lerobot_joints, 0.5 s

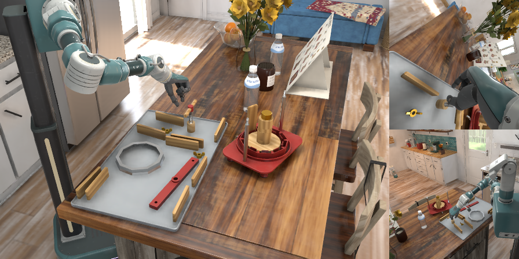R joints 27 83 -53 126 46 -37 9, 436 -266 121, 20 -20 -96, 74 68 1, 11, tips 15 29 125, 15 66 126, 6 44 74, -10 40 66, -22 39 59. Torso joints 885. Base. Camera 79 -1581 904, 25 79 -56, 95 -31 -2
{"j1.pos": 26.8, "j2.pos": 83.3, "j3.pos": -52.7, "j4.pos": 126.0, "j5.pos": 46.4, "j6.pos": -36.9, "j7.pos": 9.4, "grip.pos": 12, "thumb_x.pos": 15.3, "thumb_y.pos": 28.5, "thumb_z.pos": 124.6, "index_x.pos": 14.9, "index_y.pos": 65.6, "index_z.pos": 126.0, "middle_x.pos": 5.9, "middle_y.pos": 43.7, "middle_z.pos": 74.3, "ring_x.pos": -9.9, "ring_y.pos": 39.9, "ring_z.pos": 65.8, "little_x.pos": -21.6, "little_y.pos": 39.2, "little_z.pos": 59.3, "t1.pos": 885.3, "forward.pos": 0.0, "left.pos": 0.0, "turn_left.pos": 0.0}

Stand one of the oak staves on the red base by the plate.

{"j1.pos": 21.9, "j2.pos": 78.1, "j3.pos": -55.6, "j4.pos": 120.2, "j5.pos": 38.8, "j6.pos": -31.5, "j7.pos": 8.6, "grip.pos": 12, "thumb_x.pos": 14.5, "thumb_y.pos": 28.8, "thumb_z.pos": 124.6, "index_x.pos": 14.7, "index_y.pos": 65.1, "index_z.pos": 126.0, "middle_x.pos": 5.7, "middle_y.pos": 43.8, "middle_z.pos": 74.5, "ring_x.pos": -10.0, "ring_y.pos": 39.9, "ring_z.pos": 65.8, "little_x.pos": -21.4, "little_y.pos": 39.3, "little_z.pos": 59.1, "t1.pos": 885.4, "forward.pos": -0.2, "left.pos": 0.2, "turn_left.pos": 0.0}
